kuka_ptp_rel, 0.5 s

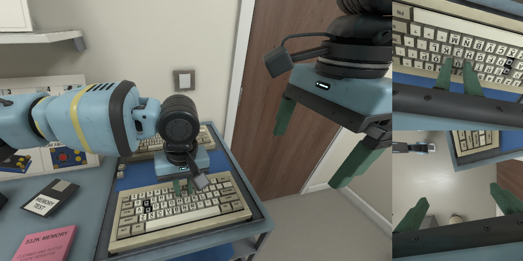R joints 154 42 -93 112 -55 100 -31, 389 -175 231, -1 0 -100, 97 22 -1, 110. L joints 128 19 -95 105 101 -87 97, 439 31 51, 0 0 -100, -22 97 0, 21. Torso joints 411. Camera 200 0 399, 82 0 -57, 0 -100 0

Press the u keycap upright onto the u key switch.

L: PTP_REL {A1 0.22, A2 0.02, A3 0.28, A4 0.35, A5 0.28, A6 -0.23, A7 0.36}
L: GRIP(0.0)
